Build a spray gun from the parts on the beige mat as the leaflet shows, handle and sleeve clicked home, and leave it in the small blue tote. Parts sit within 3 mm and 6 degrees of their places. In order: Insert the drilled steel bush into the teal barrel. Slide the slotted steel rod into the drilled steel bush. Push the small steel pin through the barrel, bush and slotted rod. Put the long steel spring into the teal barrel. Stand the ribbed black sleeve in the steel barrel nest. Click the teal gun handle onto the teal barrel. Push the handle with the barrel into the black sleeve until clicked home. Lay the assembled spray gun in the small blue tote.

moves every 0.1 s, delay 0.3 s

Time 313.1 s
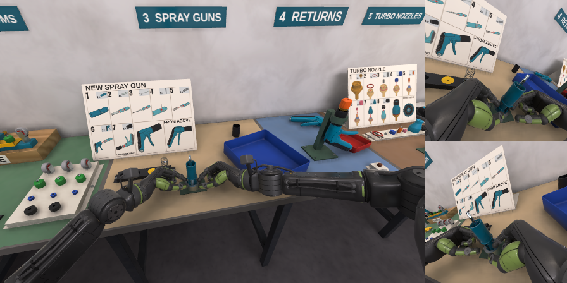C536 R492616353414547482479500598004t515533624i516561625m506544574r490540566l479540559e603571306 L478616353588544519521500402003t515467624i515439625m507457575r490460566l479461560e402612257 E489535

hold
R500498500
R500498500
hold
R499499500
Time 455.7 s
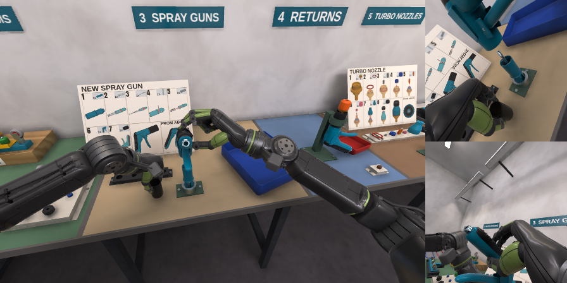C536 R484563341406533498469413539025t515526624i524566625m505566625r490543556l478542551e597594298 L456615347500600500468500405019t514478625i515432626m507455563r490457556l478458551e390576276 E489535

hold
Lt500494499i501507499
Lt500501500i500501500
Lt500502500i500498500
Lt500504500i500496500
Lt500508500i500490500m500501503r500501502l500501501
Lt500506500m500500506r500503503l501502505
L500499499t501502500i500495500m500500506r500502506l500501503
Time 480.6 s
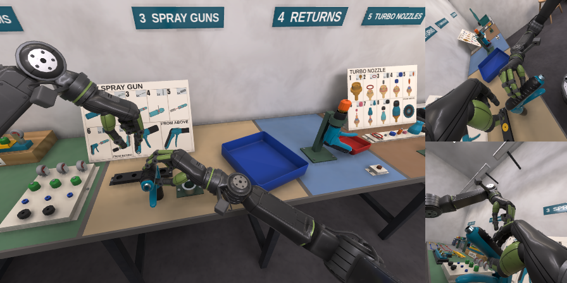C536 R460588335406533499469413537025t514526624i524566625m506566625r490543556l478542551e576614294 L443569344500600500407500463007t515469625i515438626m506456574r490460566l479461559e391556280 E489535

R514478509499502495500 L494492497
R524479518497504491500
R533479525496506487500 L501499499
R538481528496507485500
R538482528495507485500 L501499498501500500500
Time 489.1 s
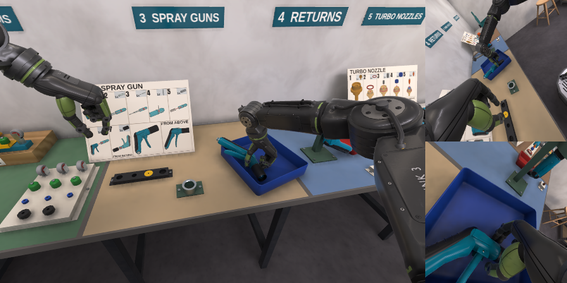C536 R538621378472596491593529522049t515515624i524579625m506579625r490540566l478539559e573543318 L432560341500600501407500463007t515469625i515438626m506456574r490460566l479461559e388553277 E489535

hold
Rt500505500i500495500m500496500
Rt500504500i500501500m500496500
Rt500504500i500501500m500496500
Rt500499500m500496500
Rm500496500
Rt501507499i500497500m500498500
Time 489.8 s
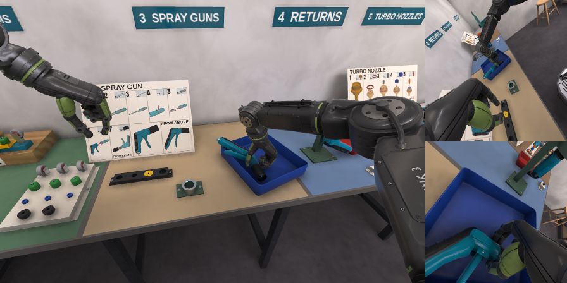C536 R538621378472596491593529522040t515520624i524576625m506573625r490540566l478539559e573543318 L431560341500600501407500463007t515469625i515438626m506456574r490460566l479461559e388553277 E489535

Rt502525494i499488498m499490497r500500497l501501498
Rt504540486i498481496m499483493
Rt505543482i498479494m499480491r500500497l501501497
Rt505542482i497476494m500480492r500500497
Rr500500497l500500498
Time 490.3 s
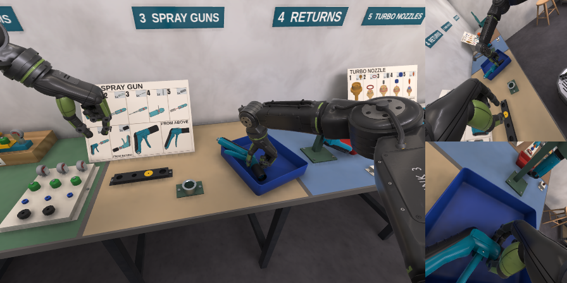C536 R538621378472596491593529522034t515523624i524575625m506569625r490540564l479540558e573543318 L431560341500600501407500463007t515469625i515438626m506456574r490460566l479461559e388553277 E489535

Rr500500497l500500498
Ri499480494m498478490r500500497l500500498
hold
R500499499r500501497l500501498
R500497499
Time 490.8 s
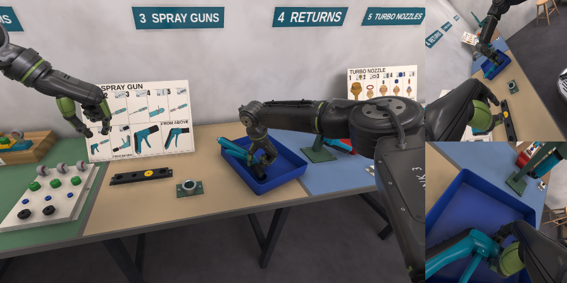C536 R538621378472596491593529522031t515524624i523572625m507570625r490540560l479540554e573543319 L431560341500600501407500463007t515469625i515438626m506456574r490460566l479461559e388553277 E489535

R500494499
R501491499t505542481r500501499l500501498
R505491500501499499500
R509492502501498497500
R513494503502498496500r499501499
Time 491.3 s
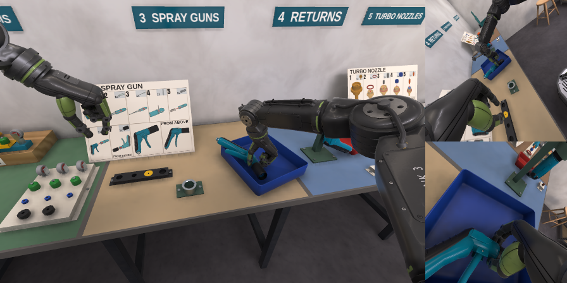C536 R539619378472596491593529522031t515524624i523572625m507569625r490541557l478541552e574542318 L432560340500600501407500463007t515469625i515438626m506456574r490460566l479461559e389553277 E489535

R515495504502497496500
R516497504502497496500e507505499
R516497504503497496500
R516498504503497495500
R514497504503496494500
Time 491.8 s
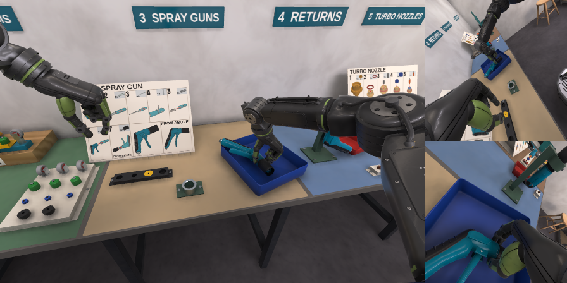C536 R545617380479597492594522527031t515524624i523572625m507569625r490542556l478542551e576542317 L432560341500600501407500463007t515469625i515438626m506456574r490460566l479461559e388553277 E489536

R513497503503496494500
R513498502504495493500
R512498502504495493500e505506500
R510498502504495493500
R508499501504495493500
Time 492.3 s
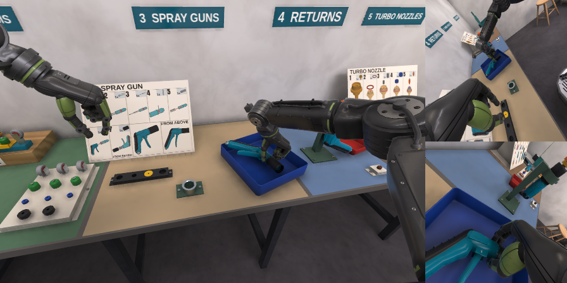C536 R554617382491599496593510535031t515524624i523572625m507569625r489542556l478542551e579542316 L432560340500600501407500463007t515469625i515438626m506456574r490460566l479461559e389553277 E489535

R506499501504495492500
R505498500504495492500e500503501
R503499500504495493500e501508502
R502499499504495493500
R502499499503496493500
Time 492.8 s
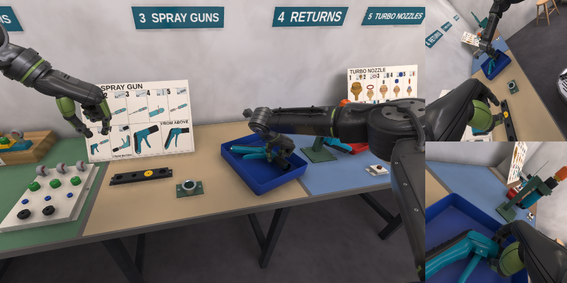C536 R559617384505600503590494544031t514524624i523572625m507569625r489542556l478542551e580543316 L432560340500600501407500463007t515469625i515438626m506456574r490460566l479461559e389553277 E489535

R501498499503497495500
R501499499502498498500
R501498499501499499500
hold
hold
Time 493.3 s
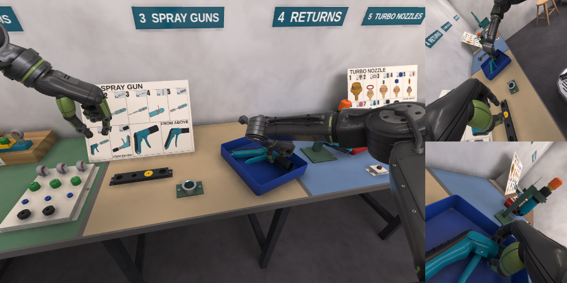C536 R560618384515599509585483550031t514524624i523572625m507569625r489542556l478542551e581545316 L432560340500600501407500463007t515469625i515438626m506456574r490460566l479461559e389553277 E489535

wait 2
R500499499501500501500
R501500499502500502500
R501501499503500503500
R501501499505500503500
R502501499505500503500
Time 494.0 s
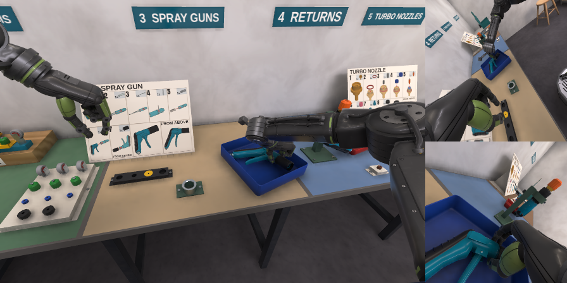C536 R560618384515598510585483550031t514524624i523572625m507569625r489542556l478542551e581545316 L432560340500600501407500463007t515469625i515438626m506456574r490460566l479461559e389553277 E489535

R502502498505500503500
R501501499504500503500
R501500499503500502500
hold
hold
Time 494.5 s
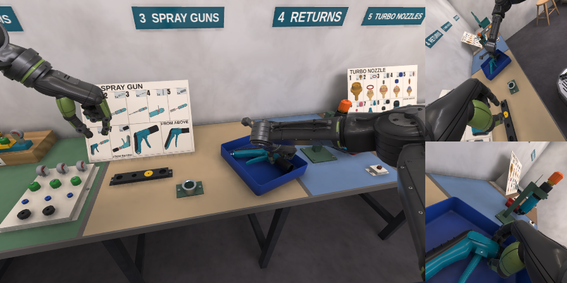C536 R561620385509598517586483548031t514524624i523571625m507569625r489542556l478542551e585546314 L432560340500600501407500463007t515469625i515438626m506456574r490460566l479461559e389553277 E489535

hold
hold
R499499499
R499500499
R500500499
R500501499
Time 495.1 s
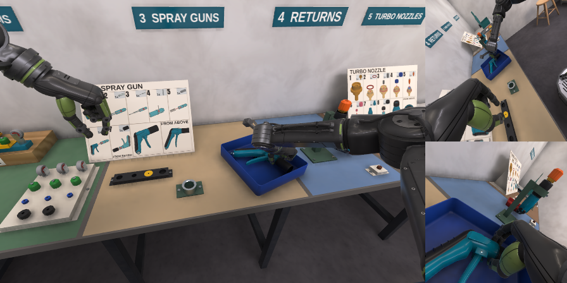C536 R561620385508598519586483548031t514524624i523571625m507569625r489542556l478542551e586546314 L432560340500600501407500463007t515469625i515438626m506456574r490460566l479461559e389553277 E489535

R500502498
R500503498
R500505499
R500498499
hold
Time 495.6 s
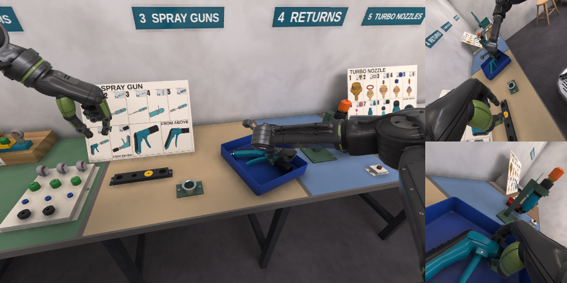C536 R560621385508598520586483549031t514524624i523572625m507569625r489542556l478542551e585546315 L431560339500600501407500463007t515469625i515438626m506456574r490460566l479461559e388552276 E489535

hold
hold
hold
hold
R501500499t503523493i499490498m499488496
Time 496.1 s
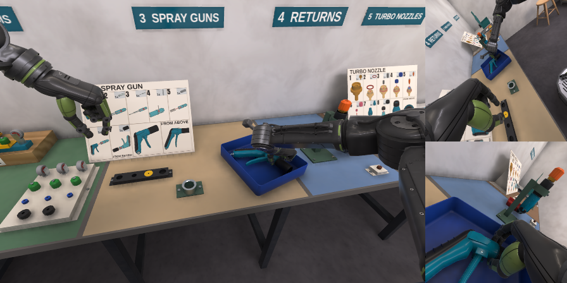C536 R561621385508598519586483548031t514524624i523571625m507569625r489542556l478542551e585547314 L432561340500600501407500463007t515469625i515438626m506456574r490460566l479461559e389553277 E489535

R501501499t499500500i500499500m500499500
Rt500498500i500502500m500502500
Rt500497500i500505500m500504500
Rt501491499i500510500m500509500r500499502l500499501
R500501499i500511500r501497503l501497503
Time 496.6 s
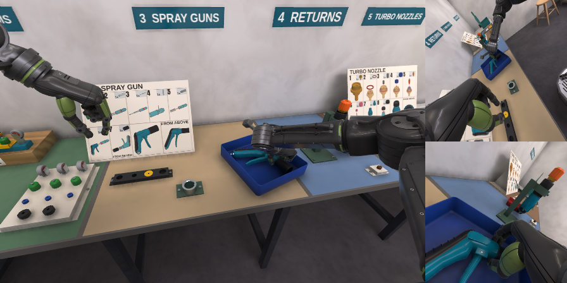C535 R561619384508598519586483548034t514522624i523572625m507570625r489542556l478542551e585545314 L432558339500600501407500463007t515469625i515438626m506456574r490460566l479461559e388550276 E489535

Rt501495500i500506501m500504500r500499506l500499504
Rt501500501i500498501r500499504l501499503
Ri500494500r500500503l501500506
R499498499t500502500r500500502
R499498499r500500502
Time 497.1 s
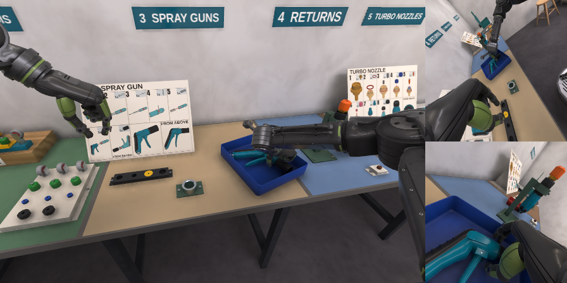C536 R561622385508598519586484548053t515513624i523583625m507579625r490540561l478540554e586547314 L432560340500600501407500463007t515469625i515438626m506456574r490460566l479461559e389553277 E489535

Rr500500502l500500501
Rr500500502
Rr500500502
R500496499
R500493498
R499487498
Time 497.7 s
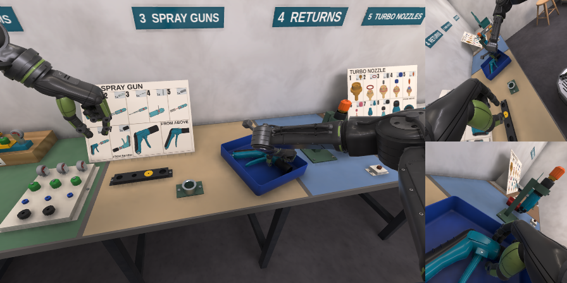C536 R561622385508598519586483548047t515516624i523578625m507578625r490540565l479539559e585547314 L432560340500600501407500463007t515469625i515438626m506456574r490460566l479461559e389553277 E489535

R497480497
R497474497
R497470496
R497467492e503482494
R498460487e506478491
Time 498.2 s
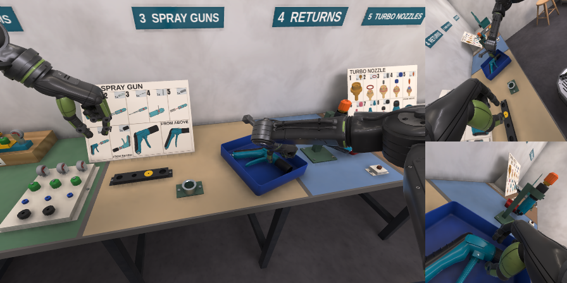C536 R560614384508598519586483548047t515516624i523578625m507578625r490540566l479539559e587544313 L432560340500600501407500463007t515469625i515438626m506456574r490460566l479461559e389553277 E489535

R499454482e510478488
R500451478e512479486
R500450477e510479486
R500451478499500500500e508480486
R499459481e506484488
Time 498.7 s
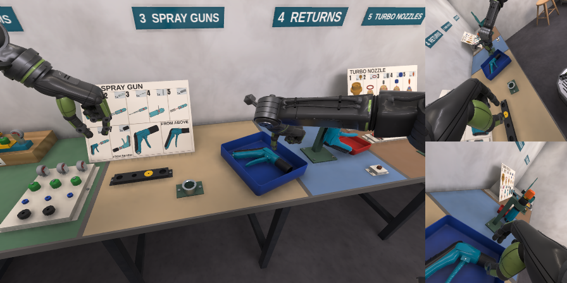C535 R559590376508598520586483548047t515516624i523578625m507578625r490540566l479539559e591531307 L432558339500600501407500463007t515469625i515438626m506456574r490460566l479461559e388550276 E489535

R499472487e503489492
R500484493
R500493497
hold
hold
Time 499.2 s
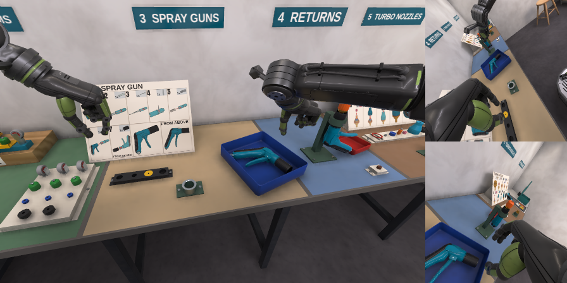C536 R558574370508598519586483548047t515516624i523578625m507578625r490540566l479539559e594525302 L431560341500600501407500463007t515469625i515438626m506456574r490460566l479461559e388553278 E489535

hold
hold
hold
hold
hold
